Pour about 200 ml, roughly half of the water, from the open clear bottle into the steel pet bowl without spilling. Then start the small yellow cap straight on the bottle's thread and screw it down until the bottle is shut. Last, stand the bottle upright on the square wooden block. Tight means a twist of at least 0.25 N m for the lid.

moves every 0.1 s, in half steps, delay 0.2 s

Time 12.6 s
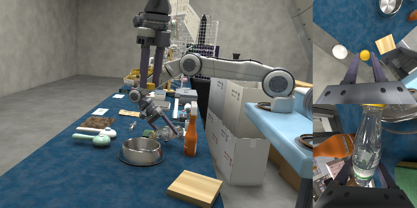C514 R527603531568570478440570538059e540518521 L499527421496600505575500566031e572452403

hold
hold
R500496500
R500496502501500498500
hold
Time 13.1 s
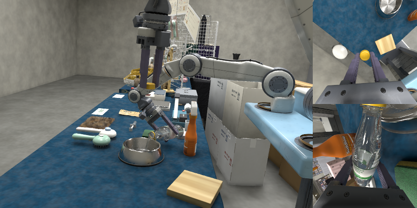C514 R527603531569570479441570539059e540518520 L499527421496600505575500566031e572452403

hold
R500496500502500500500
hold
R500496500502500500500
R500496500501500498500
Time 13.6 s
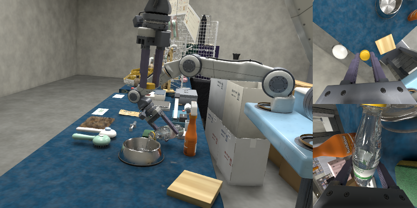C514 R528603531569569479442571540059e540519520 L499527421496600505575500566031e572452403

hold
R500496500501500498500
hold
R500496502504500499500
R500496502
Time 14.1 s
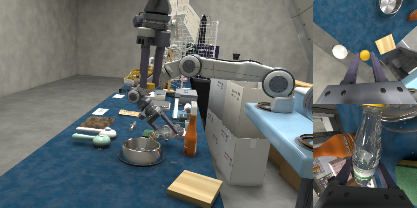C514 R528602531570568480442571541059e540519520 L499527421496600505575500566031e572452403

hold
R500496500
hold
hold
hold
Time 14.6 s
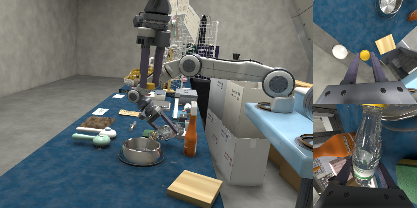C514 R528602531570568481443571542059e540519520 L499527421496600505575500566031e572452403

R500496500501500498500
R500494500503500497500
R502494500505500495500
R502494500
R500494502503500497500
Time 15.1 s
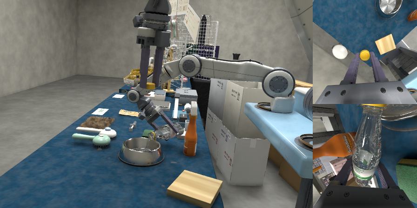C514 R528602531571568482444571542059e540519519 L499527421496600505575500566031e572452403

R500494502503500497500
R500494502503500497500
R500494500503500497500
R500494500503500497500
hold
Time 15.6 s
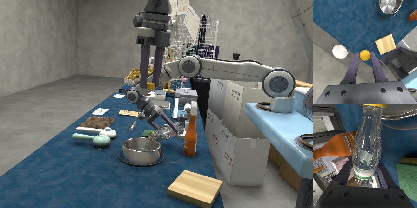C514 R528601531573566483445571544059e540520519 L499527421496600505575500566031e572452403

R500496500501500498500
hold
R500496500502500500500
R500496502504500499500
hold
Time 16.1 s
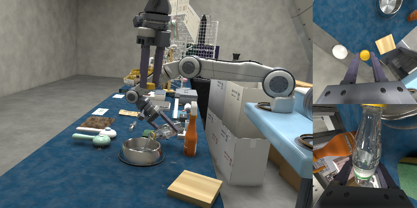C514 R528600531574565484446571545059e539520518 L499527421496600505575500566031e572452403

R500496500501500498500
R500496500501500498500
hold
hold
R500496500502500500500
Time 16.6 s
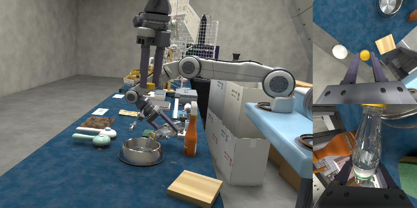C514 R528600531575565486447571547059e539520518 L499527421496600505575500566031e572452403

hold
hold
R500498500501500498500
hold
R500498500
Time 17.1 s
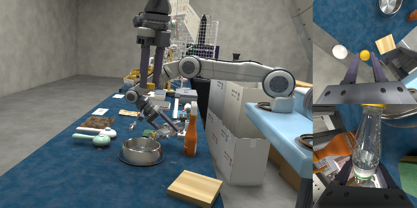C514 R528599531575565486448571547059e539520518 L499527421496600505575500566031e572452403

hold
hold
hold
R500502500497500503500
R500508498492500508500
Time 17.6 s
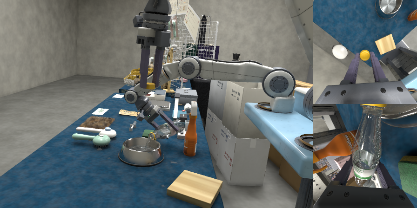C514 R528599531576564487448571548059e539521518 L499527421496600505575500566031e572452403

R497514497486500512500
R497518495482500517500
R495522495478500520500
R494520493474500521500
R491514490473500523500
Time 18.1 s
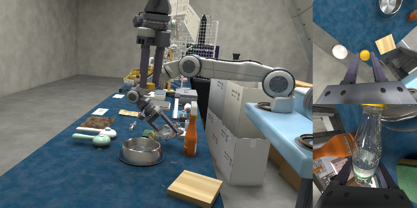C514 R528602531571568481443571542059e540519519 L499527421496600505575500566031e572452403

R489500488473500523500
R486480485472500526500
R484462479470500526500
R478442464468500527500
R473430443465498525500
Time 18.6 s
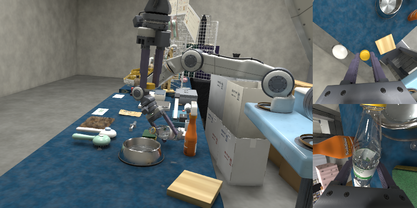C514 R525603528558574467431567527059e542514523 L499527421496600505575500566031e572452403

R465424418464496522500
R462426400464496520500
R462432386465494517500
R469438378467492515500
R477446372469492514500
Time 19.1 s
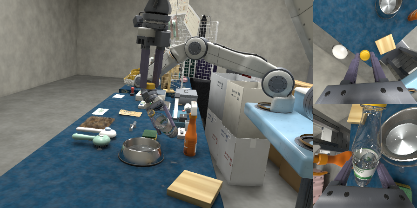C514 R519588513546572448419558510059e545502522 L499527421496600505575500566031e572452403

R485452370471492514500
R497460369471490514500
R509468368471490514500 L504500501
R522478368471488514500 L518500508
R535486369469488514500 L537500517
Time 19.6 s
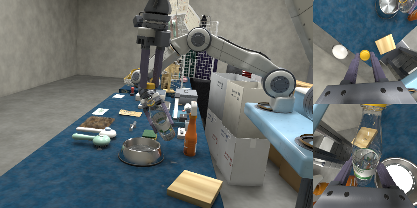C514 R515579488542565437414550493059e544493511 L499527421496600505575500566031e572452403

R548492374469488516500 L561500530
R559494377471488516500 L582500539
R570500385472488518500 L597502547
R577508391472488520500 L608506551
R584514400469488523500 L613510554
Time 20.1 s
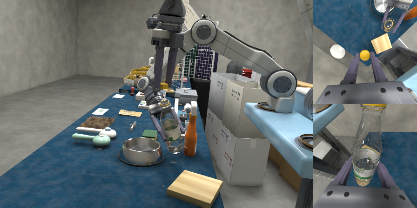C514 R524575458542553426410534474059e545487500 L510527426495600505575500566031e580449403

R588516407469488523500 L613512554
R576516427469490523500 L606516549
R558512446472494522500 L591518543
R535508468478496518500 L573516533
R518504483483498515500 L552514526
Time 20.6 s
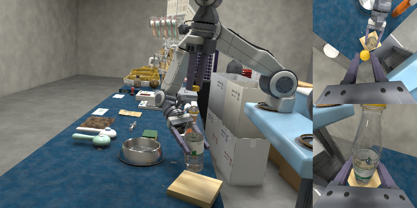C514 R541579438540542419409512461059e545484490 L533530437495600505575501566031e597445401

L533510514
hold
R502498500
hold
hold
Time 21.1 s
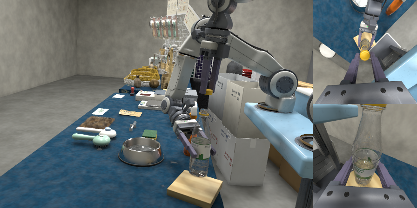C514 R544579435538537415409501459059e544486489 L542532441495600505575500566031e602444399

hold
hold
hold
hold
hold
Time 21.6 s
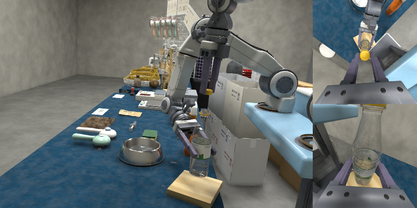C514 R544579435538537415409501459059e544486489 L542532441496600505575500566031e602444399

hold
hold
hold
hold
hold
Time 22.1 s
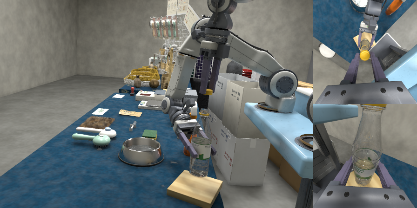C514 R544579435538537415409501459059e544486489 L542532441496600505575500566031e602444399

hold
hold
hold
hold
hold
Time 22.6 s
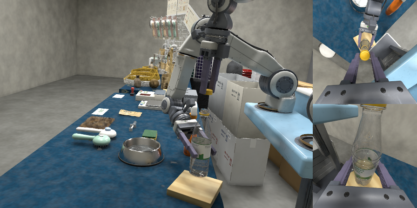C514 R544579435538537415409501459059e544486489 L542532441496600505575500566031e602444399

hold
hold
hold
hold
hold
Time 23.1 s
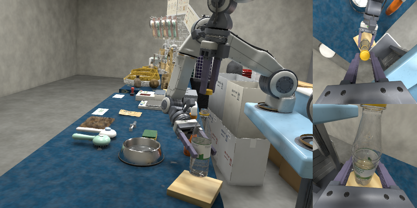C514 R544579435538537415409501459059e544486489 L542532441496600505575500566031e602444399

hold
hold
hold
hold
hold
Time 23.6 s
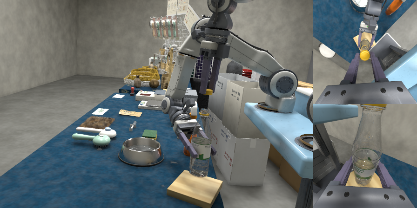C514 R544579435538537415409501459059e544486489 L542532441496600505575500566031e602444399

hold
hold
hold
hold
hold
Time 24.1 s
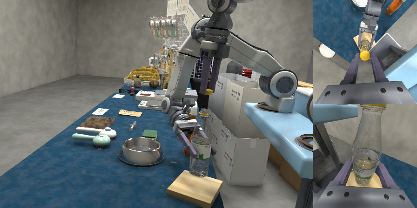C514 R544579435538537415409501459059e544486489 L542532441496600505575500566031e602444399

hold
hold
hold
hold
hold
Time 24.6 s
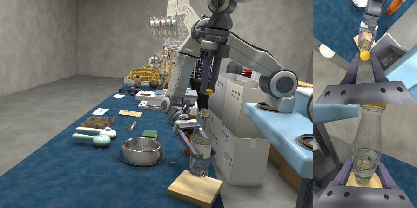C514 R544579435538537415409501459059e544486489 L542532441496600505575500566031e602444399

hold
hold
hold
hold
hold
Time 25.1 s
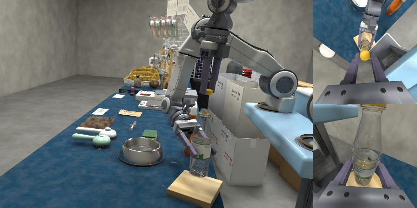C514 R544579435538537415409501459059e544486489 L542532441496600505575500566031e602444399

hold
hold
hold
hold
hold
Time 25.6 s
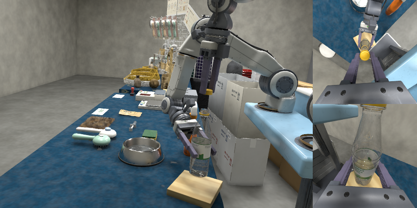C514 R544579435538537415409501459059e544486489 L542532441496600505575500566031e602444399

hold
hold
hold
hold
hold
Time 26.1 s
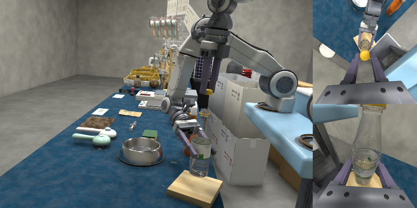C514 R544579435538537415409501459059e544486489 L542532441496600505575500566031e602444399

hold
hold
hold
hold
hold
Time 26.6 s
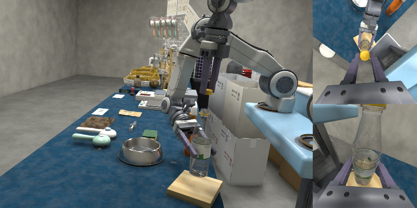C514 R544579435538537415409501459059e544486489 L542532441496600505575500566031e602444399

hold
hold
hold
hold
hold
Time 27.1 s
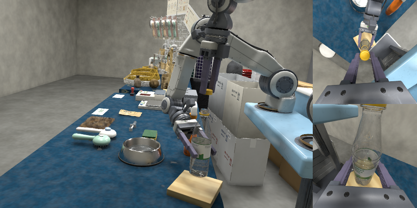C514 R544579435538537415409501459059e544486489 L542532441496600505575500566031e602444399

hold
hold
hold
hold
hold
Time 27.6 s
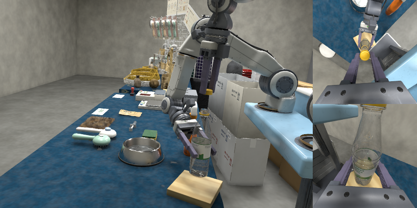C514 R544579435538537415409501459059e544486489 L542532441496600505575500566031e602444399

hold
hold
hold
hold
hold
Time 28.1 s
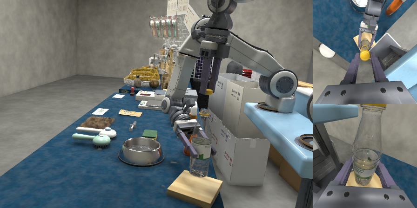C514 R544579435538537415409501459059e544486489 L542532441496600505575500566031e602444399

hold
hold
hold
hold
hold
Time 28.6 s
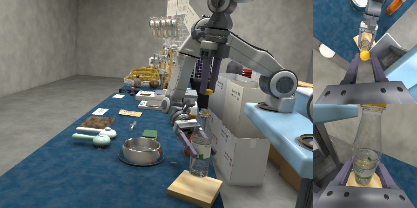C514 R544579435538537415409501459059e544486489 L542532441496600505575500566031e602444399

hold
hold
hold
hold
hold
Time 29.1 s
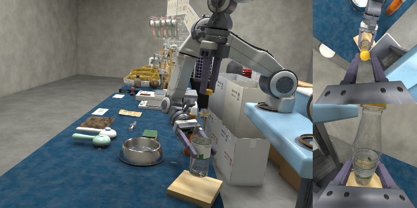C514 R544579435538537415409501459059e544486489 L542532441496600505575500566031e602444399

hold
hold
hold
hold
hold
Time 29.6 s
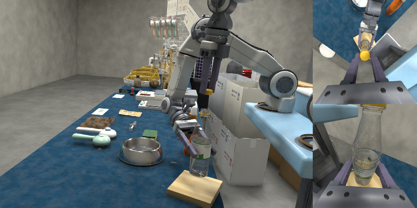C514 R544579435538537415409501459059e544486489 L542532441496600505575500566031e602444399

hold
hold
hold
hold
hold
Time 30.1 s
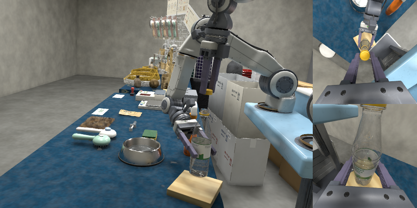C514 R544579435538537415409501459059e544486489 L542532441496600505575500566031e602444399

hold
hold
hold
hold
hold
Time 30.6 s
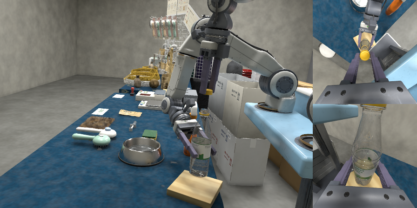C514 R544579435538537415409501459059e544486489 L542532441496600505575500566031e602444399

hold
hold
hold
hold
hold
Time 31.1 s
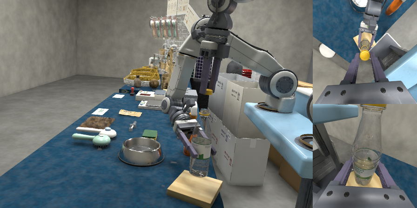C514 R544579435538537415409501459059e544486489 L542532441496600505575500566031e602444399

hold
hold
hold
hold
hold
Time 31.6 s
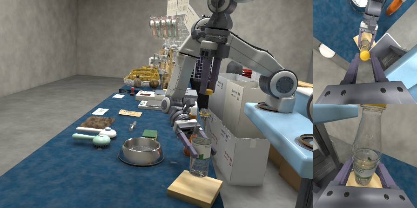C514 R544579435538537415409501459059e544486489 L542532441496600505575500566031e602444399

hold
hold
hold
hold
hold
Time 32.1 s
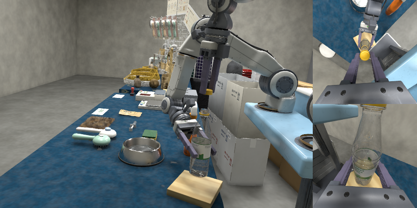C514 R544579435538537415409501459059e544486489 L542532441496600505575500566031e602444399

hold
hold
hold
hold
hold
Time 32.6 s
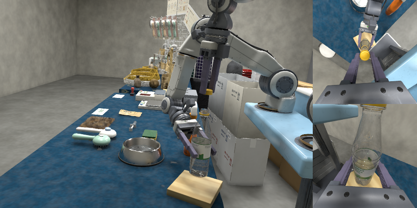C514 R544579435538537415409501459059e544486489 L542532441496600505575500566031e602444399

hold
hold
hold
hold
hold
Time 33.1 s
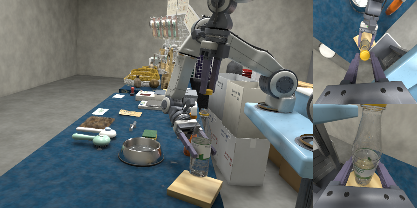C514 R544579435538537415409501459059e544486489 L542532441496600505575500566031e602444399

hold
hold
hold
hold
hold
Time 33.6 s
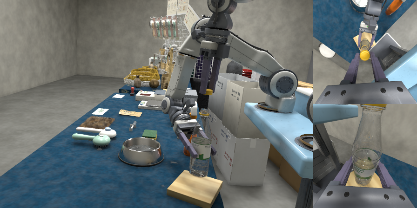C514 R544579435538537415409501459059e544486489 L542532441496600505575500566031e602444399

hold
hold
hold
hold
hold
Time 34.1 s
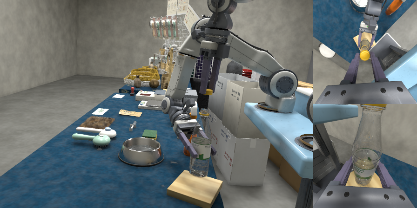C514 R544579435538537415409501459059e544486489 L542532441496600505575500566031e602444399

L498512500500500500504
L496526501
L498540500
L500544500
L500542500502500500500
